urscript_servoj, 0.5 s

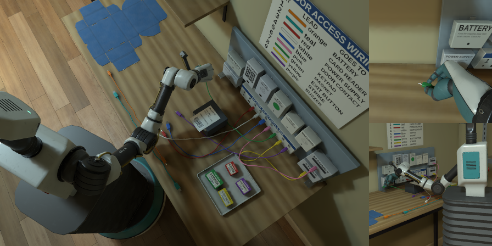R joints 40 1 82 -7 -70 58, 686 -239 77, 41 39 -82, 69 -72 0, 1, tips 16 35 124, 16 57 126, 6 45 62, -10 42 56, -22 42 51. Torso joints 316. Base. Camera 44 -552 1216, 30 21 -93, 47 -88 -5
servoj([0.6908, 0.0112, 1.4300, -0.1177, -1.2135, 1.0049])
rq_move(251)
set_thumb([0.016, 0.035, 0.124])
set_index([0.016, 0.057, 0.126])
set_middle([0.006, 0.045, 0.062])
set_ring([-0.010, 0.042, 0.056])
set_little([-0.022, 0.042, 0.051])
set_torso([0.316])
set_base([0.000, 0.000, 0.0000])

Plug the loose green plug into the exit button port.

servoj([0.6309, 0.0981, 1.6627, -0.3131, -1.4647, 1.2849])
rq_move(255)
set_thumb([0.020, 0.061, 0.113])
set_index([0.021, 0.030, 0.112])
set_middle([0.006, 0.045, 0.063])
set_ring([-0.010, 0.043, 0.056])
set_little([-0.022, 0.042, 0.050])
